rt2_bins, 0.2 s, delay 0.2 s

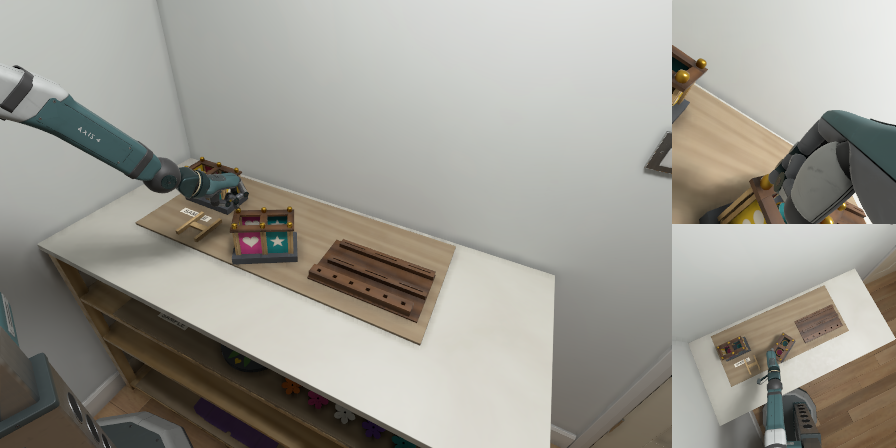R 116 -607 143, 3 -29 -96, 6 -96 29, 0, tips 21 44 80, 17 47 124, 6 44 75. Base. Camera -655 -270 724, 58 -53 -62, -65 -76 4

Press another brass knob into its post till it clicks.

0 128 127 143 128 128 128 255 128 128 128 128 128 128 128 128 128 128 128 128
